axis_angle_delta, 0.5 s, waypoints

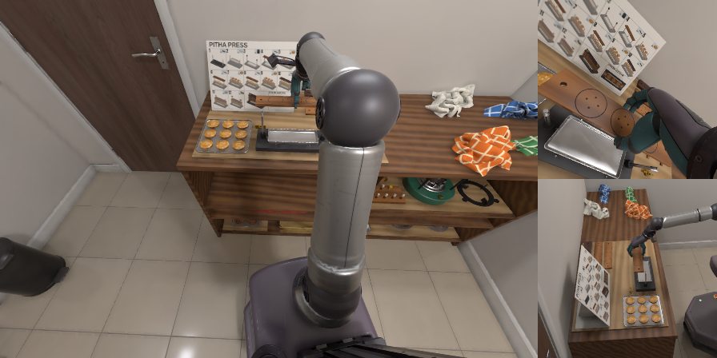R 679 -78 195, 1 0 -100, 98 -21 1, 55, tips 15 11 124, 24 80 126, 6 80 125, -10 43 56, -22 41 51. Base. Camera 16 141 600, 60 -11 -80, -17 -98 0

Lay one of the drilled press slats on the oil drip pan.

position: -4.1 0.4 -1.1; rotation: 0.66 0.69 0.29 0.2; gripper: 4.0; thumb: 0.1 2.3 -0.4; index: -0.2 -1.0 -0.1; middle: 0.0 -1.2 -0.2; ring: 0.0 0.0 0.0; little: 0.1 -0.1 0.1
